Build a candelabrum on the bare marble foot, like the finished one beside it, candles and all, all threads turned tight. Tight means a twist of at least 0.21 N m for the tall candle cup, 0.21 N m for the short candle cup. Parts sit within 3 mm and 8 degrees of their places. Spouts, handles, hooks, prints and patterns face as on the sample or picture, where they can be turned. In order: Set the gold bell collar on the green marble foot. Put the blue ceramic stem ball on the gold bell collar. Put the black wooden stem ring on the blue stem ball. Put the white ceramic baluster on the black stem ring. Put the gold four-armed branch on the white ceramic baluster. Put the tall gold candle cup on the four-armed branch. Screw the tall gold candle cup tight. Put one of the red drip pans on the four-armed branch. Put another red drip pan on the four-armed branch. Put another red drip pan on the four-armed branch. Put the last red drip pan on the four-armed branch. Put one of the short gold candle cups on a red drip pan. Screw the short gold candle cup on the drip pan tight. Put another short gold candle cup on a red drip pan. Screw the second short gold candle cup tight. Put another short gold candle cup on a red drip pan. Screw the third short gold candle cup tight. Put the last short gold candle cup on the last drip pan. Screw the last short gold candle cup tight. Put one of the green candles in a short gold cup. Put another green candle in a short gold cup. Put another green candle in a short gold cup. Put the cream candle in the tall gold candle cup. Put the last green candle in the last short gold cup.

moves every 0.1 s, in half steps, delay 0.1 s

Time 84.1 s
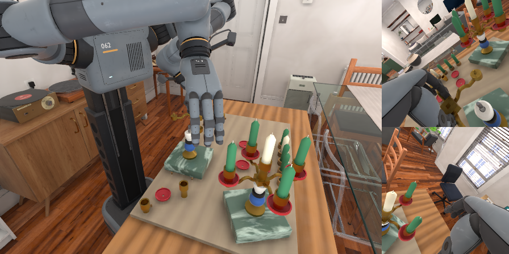C531 R504554346500600500516500401096t517487622i529606623m506607625r482607621e412509355 L500587416502600499404502529018t517479623i525435625m506455564r486458557e525505488

L474494462498530501500
L488502481498514501500
hold
L501498502500500500500
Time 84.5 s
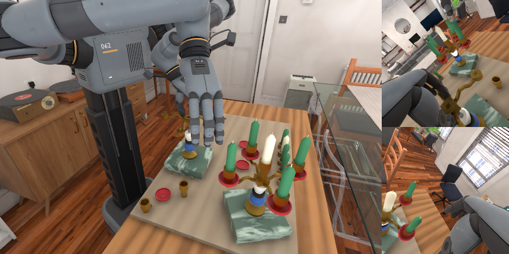C531 R504553346500600500516500401096t517487622i529606623m506607625r482607621e412509355 L493584406502600499414502552018t516479623i525435625m506455564r486458557e524503484

hold
hold
L501510502498508501500
L504520503500514500500
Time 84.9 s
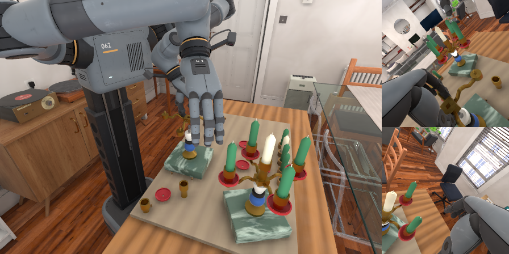C531 R504553346500600500516500401096t517487622i529606623m506607625r482607621e412509355 L493584406502600499415502552018t516479623i525435625m506455564r486458557e524503484

L502514504500510500500
L501502502
hold
hold
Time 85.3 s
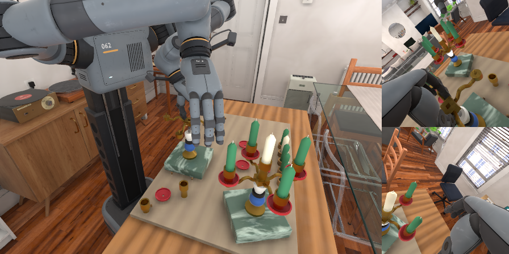C531 R504553346500600500516500401096t517487622i529606623m506607625r482607621e412509355 L494587406502600498418502558018t516479623i525435625m506455564r486458557e525505485

hold
hold
L498500501
L498502501
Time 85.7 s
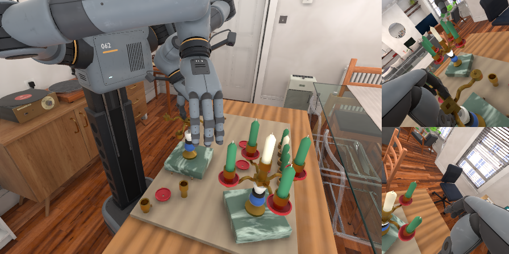C531 R504553346500600500516500401096t517487622i529606623m506607625r482607621e412509355 L494587406502600498418502558018t516479623i525435625m506455564r486458557e525505486

L499506503
L500508500
L500508500
L500508500
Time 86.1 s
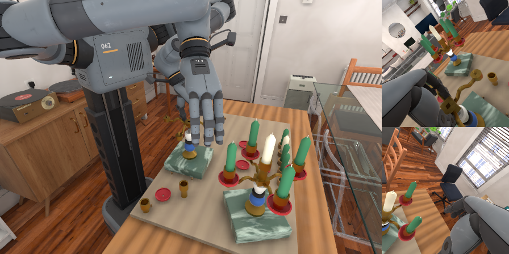C531 R504553346500600500516500401096t517487622i529606623m506607625r482607621e412509355 L493589406502600498418502558018t516479623i525435625m506455564r486458557e525506485

L498508501
L498508501
L498510501
L500510500
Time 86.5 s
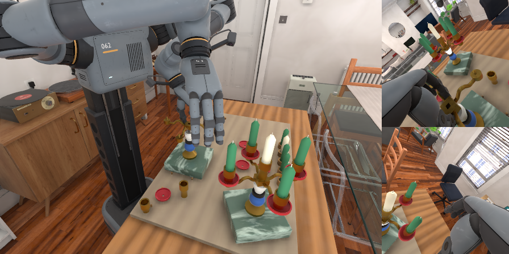C531 R504553346500600500516500401096t517487622i529606623m506607625r482607621e412509355 L493591407502600498418502558018t516479623i525435625m506455564r486458557e525507484

L500508500
L500508500
L498510501
L498510501
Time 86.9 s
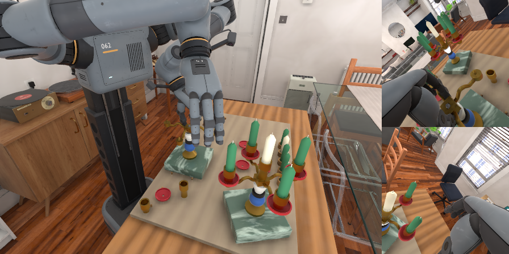C531 R504553346500600500516500401096t517487622i529606623m506607625r482607621e412509355 L493594406502600498418502558018t516479623i525435625m506455564r486458557e525508483

L500508500
L500506500
hold
hold
hold
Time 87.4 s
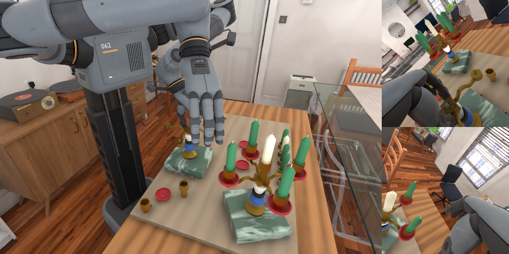C531 R504553346500600500516500401096t517487622i529606623m506607625r482607621e412509355 L493596406502600498418503558018t516479623i525435625m506455564r486458557e525509482

Rr501494501
Rr503467498
Rr505439475
Rr504444454
Rr502468450
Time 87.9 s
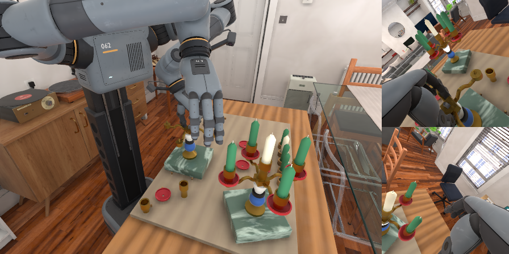C531 R504553346500600500516500401096t517487622i529606623m506607625r485573618e412509355 L493596406502600498418502558018t516479623i525435625m506455564r486458557e525509483

Rr500491471
hold
Rr500500495
R497510504500492500500t500505501i500496501m500495500 Lt504483496i498517494
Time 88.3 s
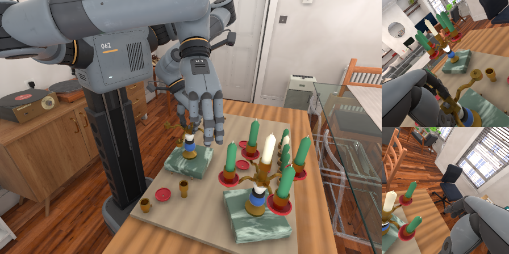C531 R504553346500600500516500401096t517487622i529606623m506607625r487540570e412509355 L493596407502600498418502558018t516479623i525435625m506455564r486458557e525509483

R490532512500480500500t500510502i499490501m500489500 L500500500t501498500i500502500
R483556520500468500500t500513502i499489501m500488500 L500498500t500501500i500499500
R477574525502454499500t500512501i499488500m500488500 Lt500501500i500499500
R473584530502448499500i499489500m500488500 Lt500501500i500498500
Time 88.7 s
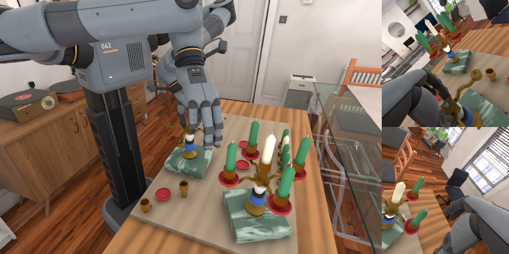C531 R502560348500600499529500404086t517495623i528597625m506598625r487541567e407511353 L493595407501600498418502558020t516481624i525433626m506455564r486458557e525509483

R472588532500446500500i500495500m500495500 L500498500t500502500i500498500
R474588533500446500500i500496500m500495500 L500486500t501506500i501491500m500501504r500501503
R474588533502446499500t500502498i500498500 L500462500t501511500i502485499m500501507r500501505
R475584531502448499500t500498500m500497500 L508456516491502509500t501511500i502485499m500502507r500501505e503470555
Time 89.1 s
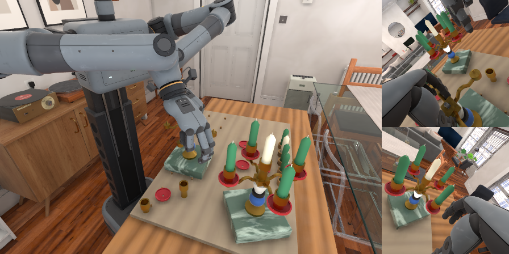C531 R496579355500600499565500424068t517504624i527588625m506588625r487541567e395518349 L493594406502600498418502558024t516483624i526429626m506455564r487458557e525509483

R476578528502452499500t500512500i499491500m500492499r500500498 L525476545476506528500t500506500i501491500m500500506r500501506e515484636
R479572529502456499500t500503500i500499500m500499500r500499500 L539496572465510541500t500501500i500497500m500500505r500501505e509508698
R483566529500462500500t500502499i500501500m500501500 L545510587460510550500r500501504e480518715
R487562522500468500500t500498500r500500501 L544518590458512555500i500501500e447526704
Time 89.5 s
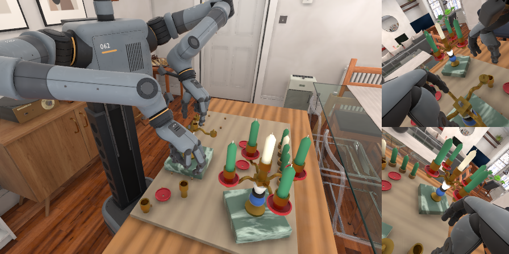C531 R491597361500600500588500453055t517510624i527581625m506582624r487540566e387525348 L497589414484597483421498561040t517492624i527415625m506456573r487460564e527506509

R488552513500476500500t500499500 L535516572463510546500r500500501
R491534505502488499500 L525508541475504526500
R496520497502496499500 L512506519488502515500
R498518496 L507508514491502513500
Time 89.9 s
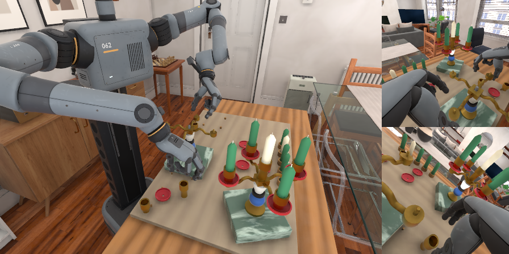C531 R489607365500600499595500470061t517508624i527585625m506585624r487540567e385529348 L504591429454580462427490567039t517492624i527416625m506456574r487460566e517510541

R500516500501498502500 L510506515489502514500
R500510504 L515504517491500509500
L512504510
hold
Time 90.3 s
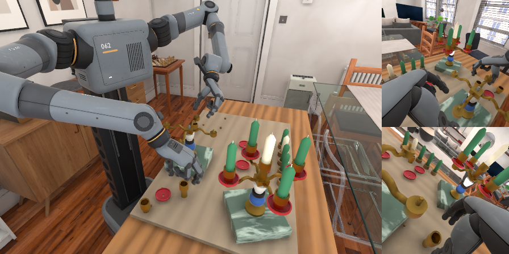C531 R489611365499600500596501471061t517508624i527585625m506585624r487540567e386530348 L506592431447573457428488569039t517492624i527416625m506456574r487460566e514513546

hold
hold
hold
hold
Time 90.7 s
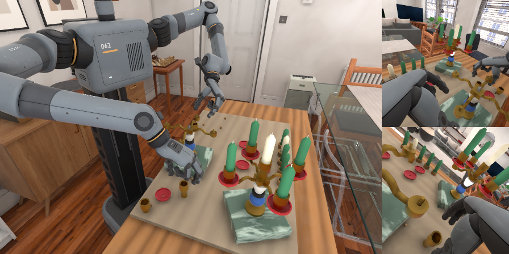C531 R488611364500600500596501471061t517508624i527585625m506585624r487540567e386530348 L506592431447573457428488569039t517492624i527416625m506456575r487460566e514513547

R501498502 L497500504
hold
hold
hold
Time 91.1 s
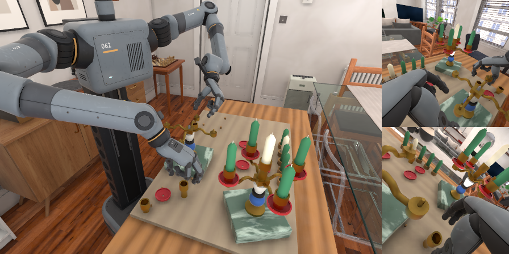C531 R489611365499600500596501471061t517508624i527585625m506585624r487540567e386530348 L506592432447573457428488569039t517492624i527416625m506456574r487460566e514513547

hold
R502518499t500501500i500498500m500497500 L491510496t500499500i500502500
R501538497t500507500i499492500m500492500 L482520487t500493500i499508500
R500544496t500511500i499489500m500488500 L477524482t500489500i499512500
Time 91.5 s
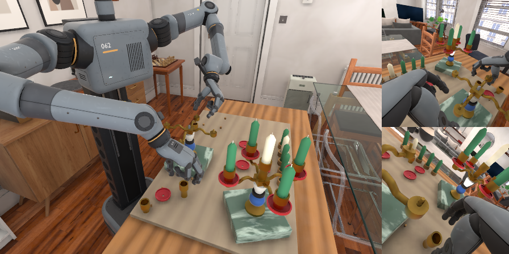C531 R489612365500600500596500471061t517508624i527585625m506585624r487540567e386531348 L505593431447573457428488569039t517492624i527416625m506456575r487460566e514513546

R501540497499500498500t500511500i499489500m500488500 L480522483t500490500i499512500
R499526498499500498500t500510500i499488500m500488500 L488516490t500491500i499512500
R499514503t500510500i499488500m500489500 L494510496t500492500i499512500
Rt500510500i499494500m500495500 Lt500492500i500506500
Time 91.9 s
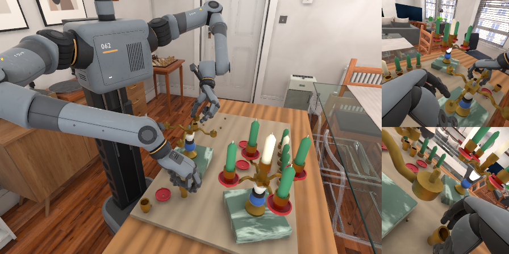C531 R489621364500600500596500471036t517519624i526572625m506571625r487540567e388535348 L501597428447573457428488569021t517481624i526430625m506456575r487460566e519513539

Rt500503500m500499500 Lt500490500i500506500
Rt501509497i500494498m500496498r500500499 Lt500497499i499507498
Rt502521493i499486496m500489496r500500497 Lt501485495i498520492m500500498r500500498
Rt503530488i499482493m500485493 Lt503472489i497532484m500500497r500500497
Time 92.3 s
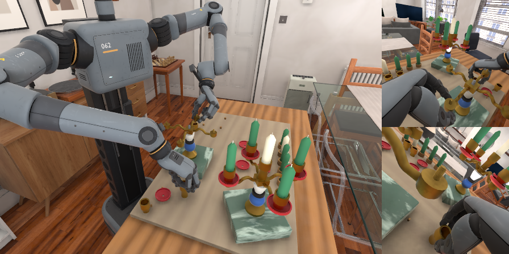C531 R489621364500600500596500471024t517525624i525566625m506566624r487540566e388535348 L501598428447573457428488569010t517473624i525437626m506456575r487460566e519513539

Rm500487494r500500497 Lt504470488
Rt503524492i499484495m500489496r500500497 Lt505469488i497531484m500500497r500500497
Rt503520494i499486496m500491497r500500497 Lm500500497r500500497
R500496500t503519494r500500497 Lt506473490i498530485m500500497
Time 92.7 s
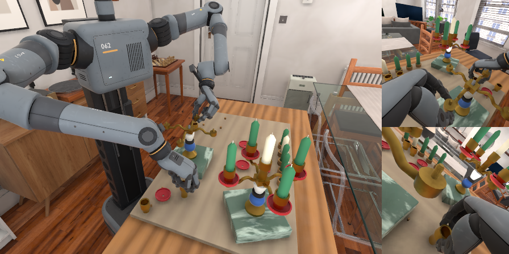C531 R489621364500600500596500471020t516527623i525565624m506563623r487540563e388535348 L501598428447573457428488568008t515472623i525440625m506456571r487460563e519513539

R500484500t503518495i499487496r500500497 Lt505476491i498527487m500500497r500500497
R501470502t503517496i499488497m500492498 Lt505478493i498525489m500500497
R501452506t503516496m500493498r500501497 Lt505480494i498522490m500500497r500499497
R501436511500498500500i499489497 Lt504482495i498521492m500500497
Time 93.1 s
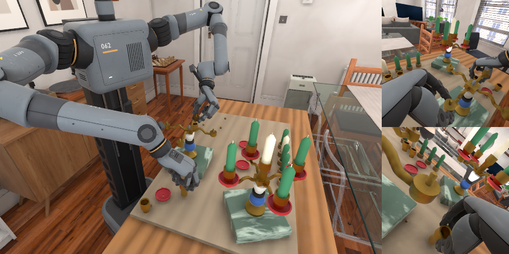C531 R489618364500600500596500471021t516526623i525565625m506563624r487540559e388534348 L501598428447573457428488568008t515472623i525440625m506456567r487460560e519513539

R502416517t503518495 Lt504483495i498520492m500500497r500499498
R502404526500496500500m500493497r500501499 Lt504484496i498519493m500499498r500499499
R504398529 Lt504484496i499518493r500499499
R505398531501496502500 Lt504485496i499517493r500499499
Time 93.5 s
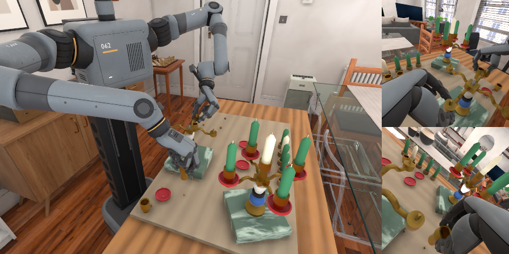C531 R489601367501600500596499473021t517526623i525565625m506562624r487542557e385526348 L501598428447573457428488568009t516473623i525440625m506456564r487458557e519513539

R505396531501494502500 Li499516494
R505398531
R507402539500496500500 Lt503483495i498517493
R508412552500496500500e516464505
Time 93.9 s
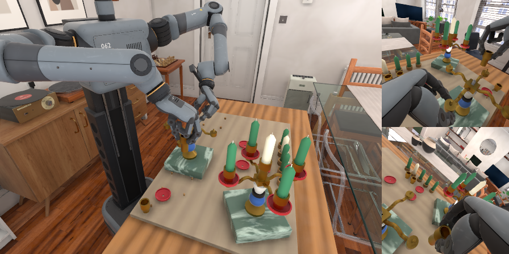C531 R490579374500600500597500476021t517526623i525565625m506562624r487542557e384518348 L501598428447573457428488569010t516474623i525440625m506455564r486457556e519513539

R510442573500496500500t502517496r500501500e534472505
R512480590500496500500e552486505 Lt504482495i499519492
R514512594500496500500e564498506
R513530588500496500500e564504506 Lt504481495
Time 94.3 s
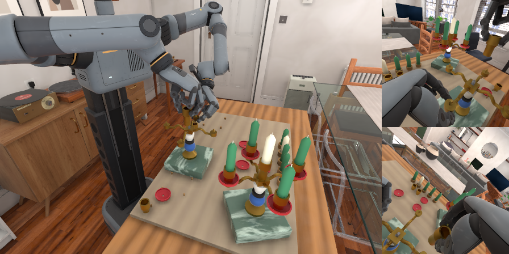C531 R492566389501600500598499479021t517526624i525564625m506562624r486543556e391513350 L500598428447573457428488569009t516473623i525440625m506455564r486457556e519513539

R509536565500496500500
R505532536t502516496m500494498
R501520515
hold
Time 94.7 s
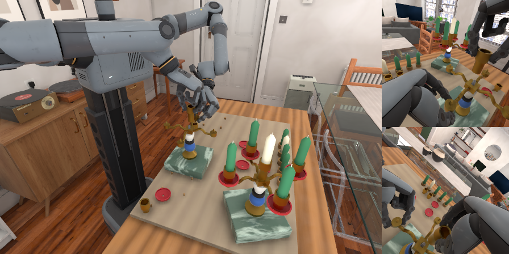C531 R495573403500600500598500481021t517526624i525564625m506562624r486543557e402514351 L501598428447573457428488569009t516473623i525440625m506455564r486457556e519513539

Lt504482495
Ri499490497m500495498
Rt502515496
Re500482504
Re500462509
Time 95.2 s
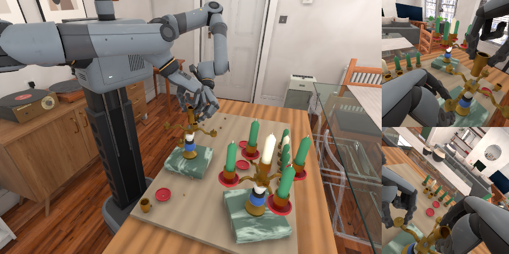C531 R495574404500600500598500481021t517526624i525565625m506562624r486543557e403515351 L501598428447573457428488569009t516474623i525440625m506455564r486457556e519513539

Re501456511
Re500464509
hold
hold
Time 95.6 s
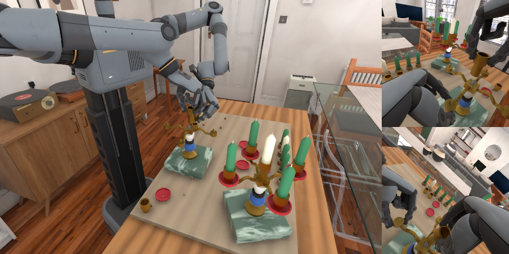C531 R495574404501600500598499481021t517526624i525565625m506562624r486543557e403507353 L501598428447573457428488569010t517474623i525440625m506455564r486457556e519513539

hold
R493508504 L500500500
R488516506 L503500501
R489514505
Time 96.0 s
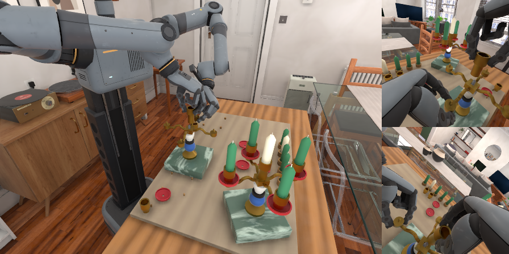C531 R494575404500600500598500481021t517526624i525565625m506562624r486543557e403507353 L501598428447573457428488569010t516474623i525440625m506455564r486457556e519513539

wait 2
R501498502
hold
R499502503 L500500500
R499506503
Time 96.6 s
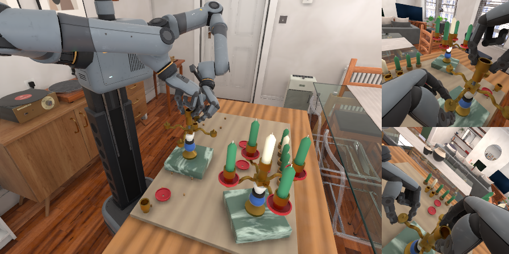C531 R493577405500600500598500481021t517526624i525565625m506562624r486543557e403507353 L501598428447573457428488569010t516474623i525440625m506455564r486457556e519513538

R500508500
R501508497
R500510500
R498510501
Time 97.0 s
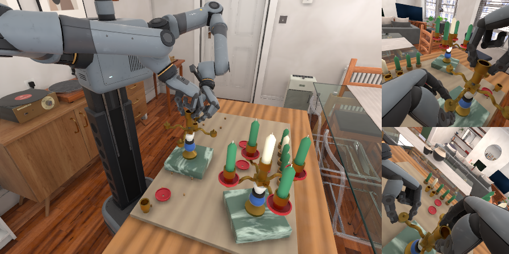C531 R493578405500600500598499481021t517526624i525565625m506562624r486543557e403508352 L501598428447573457428488569009t516474623i525440625m506455564r486457556e519513538

R498510501
R498508501
hold
Rt501516496i499489497m500494498
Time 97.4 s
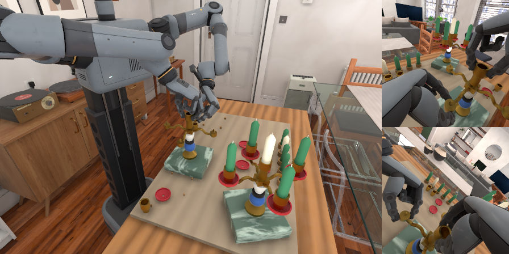C531 R493580405501600500598499481021t517526624i525565625m506562624r486543557e404509352 L501598428447573457428488569009t516474623i525440625m506455564r486457556e519513538

R500502500
hold
R500498500
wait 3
R499502498500516500500t501512497i499492498m500496498
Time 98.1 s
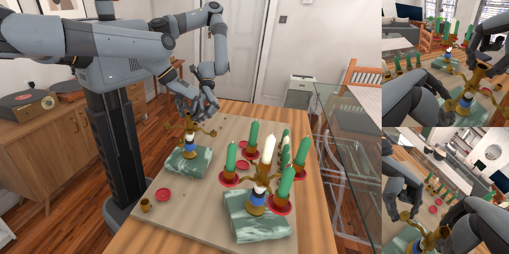C531 R493580405500600500598500481021t517526624i525565625m506562624r486543557e404509352 L501598428447573457428488569009t516474623i525440625m506455564r486457556e519513538

R499504498500534500500t500503499i500498499m500499499
R500504500500550500500t500499500i500501500m500501500
R499504498499564503500t500501500i500499500m500500501
R501502497499582503500t501501500i500499500m500499500
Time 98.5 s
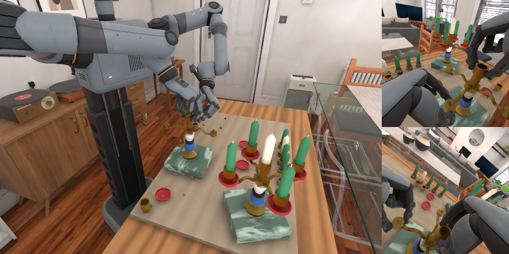C531 R493581405501600500589500454024t516524623i525566625m506563624r486543557e408508354 L501598428447573457428488569009t516474623i525440625m506455564r486457556e519513538

R502500499498598501500t501505499i500497499r500497510
R503500501497604499500t501510498i500495498m500498498r500497508
R503498501497606499500t502511498m500498499r500499503e585506556
R502498499498606501500t503511498m500498499r500500497e574480566
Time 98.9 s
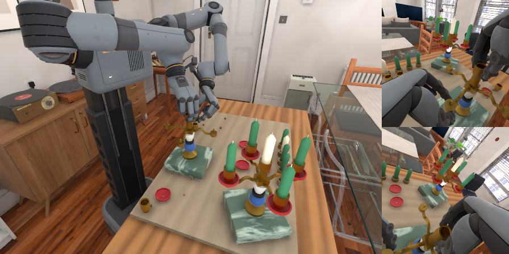C531 R492581405500600500535500406022t515524623i525564624m506562624r487540564e425509362 L501598428447573457428488569009t516474623i525440625m506455564r486457556e519513538

R504500498497606504500t504513498i500495499m500497499r500500497e562456574
R504498495496606502500r500500497e550450576
R504498495497606499500e538460566
R504498494499608498500t504511498i500496499m500498500r500501497e529482548
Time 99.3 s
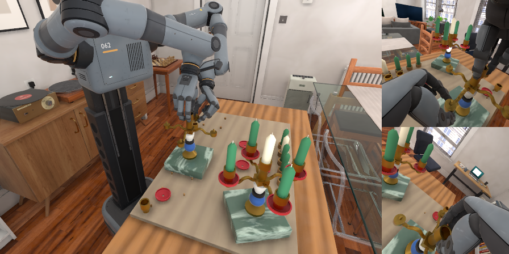C531 R492581405499600500458499409021t514525624i525564625m506561624r487541560e439502376 L501598428447573457428488569010t517474623i525440625m506455564r486457556e519513538

R505498493500608500500t505509498i500497499m500499500e519504524
R504498491500606500500t505507499m500499500r500501499
R503498492498606501500t505506499i500498499m500500499
R503498492498606501500t504505500i500498500r500500502
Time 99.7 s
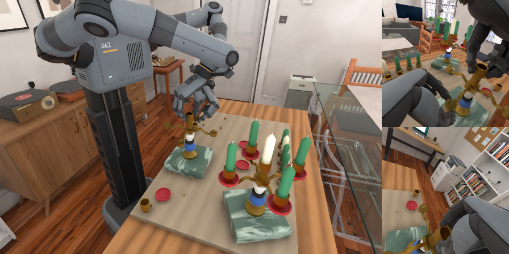C531 R492581405499600500406499467022t514525624i525564625m506562624r487542558e444503382 L501598428447573457428488569010t517474623i525440625m506455564r486457556e519513538

R502500490499606498500i500499500r500500503
R500500496501608497500t502506499i500498500m500496499e467516452
R499500498502608499500m500495499r500500501
R500500500500606500500m500495499
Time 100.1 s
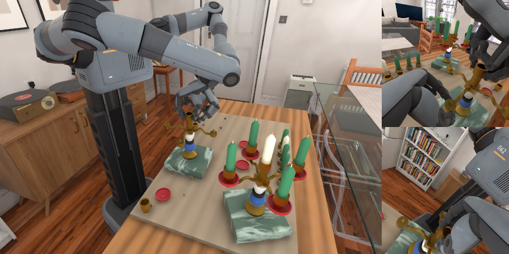C531 R492581404499600500410499544022t518526624i525564625m506566625r487542560e440509374 L501598428447573457428488569009t516474623i525440625m506455564r486457556e519513538

R503500501500606500500t500503499i500500499
R504500498502608499500m500496499
R504500498501608497500r500500501
R504500498499608498500t499505499i500497500m500492497
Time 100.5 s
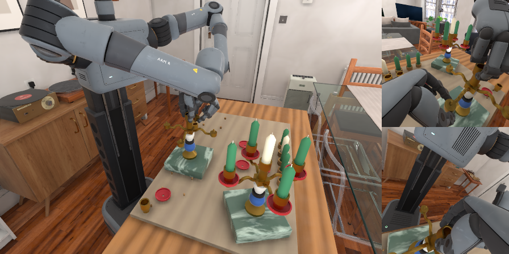C531 R492581405499600500469499595022t518527623i525565624m506567625r487542560e426509363 L501598428447573457428488569009t516474623i525440625m506455564r486457556e519513538

R504500498500608500500t499509498i500495499m500489496r500500499
R505500497499606498500t500512497i499493499m500487495r500500497
R504500495499608498500m500488496
R506500495499608498500t499510497i500495499m500491497r500501498
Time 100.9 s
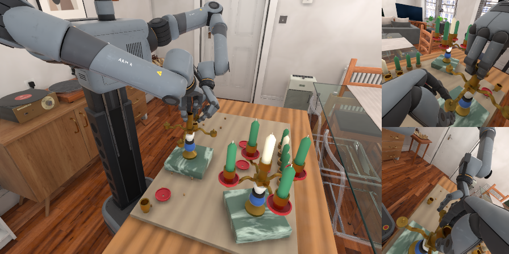C531 R492581406499600500546501589021t518527623i525564624m506566625r487542559e409503356 L501598428447573457428488569009t516474623i525440625m506455564r486457556e519513538

R505500493499600498500t499509498i500496499m500492497r500501498
R504500491498562496500t499507498i500497499
R504500491498522496500
Rt498506498m500493497
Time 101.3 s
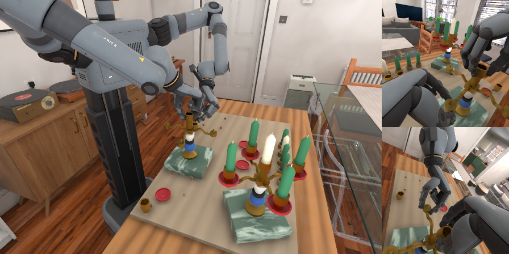C531 R492581406500600500587500550021t518527623i525564625m506566625r486543557e404488361 L501598428447573457428488569010t517474623i525440625m506455564r486457556e519513538

R503500489500502500500m500491497
Rt498508498m500490496
R503500492t498506499m500492497
R502498495t499502500i500499500m500497499
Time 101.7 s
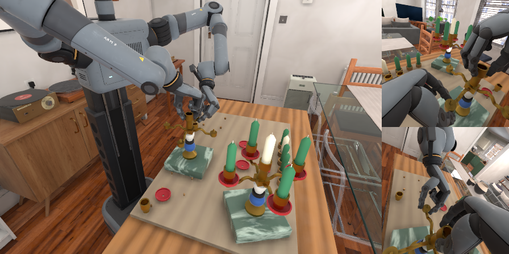C531 R492581406499600501587500549021t518527623i525564624m506566625r486543557e404487362 L501598428447573457428488569010t517474623i525440625m506455564r486457556e519513538

R499498498500500500500t500499500i500501500m500501500
R499498498500498500500t500499500i500502500m500502500
R499498498500494500500t500498500i500502500m500502500
R500498500500478500500t500497500i500503500m500502500
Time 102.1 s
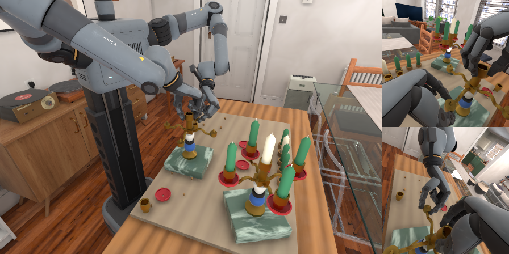C531 R492581406499600501587500550025t518526623i525566625m506568625r486543557e404487362 L501598428447573457428488569009t516474623i525440625m506455564r486457556e519513538

R500498500499458498500t500496500i500504500m500503500
R501500497499430498500t500498500i500503500
R501500497500408500500i500503500r500499503
R502498499502398499500i500502500r500499505e553556493
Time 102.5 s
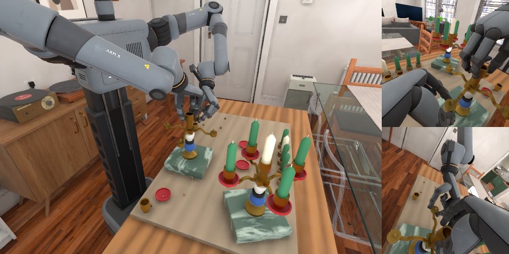C531 R492581406499600500560501580031t517523623i526569625m506571625r486543557e404497357 L501598428447573457428488569009t516474623i525440625m506455564r486457556e519513538

R500496500502396499500r500499505
R500498500502394499500t499499500r500499506
R500500500500394500500r500499505
R500500500500396500500r500499504
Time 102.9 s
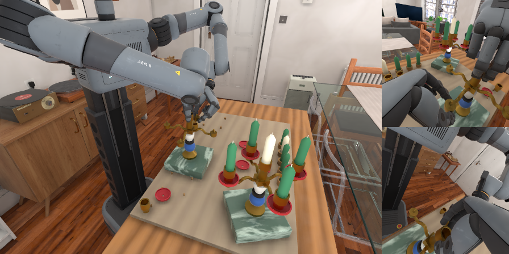C531 R492580405500600501485499599032t517522623i526571625m506571625r487541563e417508358 L501598428447573457428488569009t516474623i525440625m506455564r486457556e519513538

R499500498498396501500
R501500497498394501500r500500501e573498559
R502500499497394499500
R500500500497396499500
